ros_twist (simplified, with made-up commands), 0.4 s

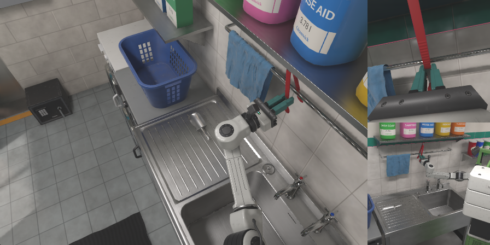R 318 798 1329, 57 78 27, 81 -59 0, 15. Camera 321 148 1950, -32 53 -78, 88 47 -5

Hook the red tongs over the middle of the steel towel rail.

twist: {linear: {x: 0.006, y: 0.006, z: -0.095}, angular: {x: -0.46, y: 0.34, z: 0.00}}
gripper: {position: 0.000}
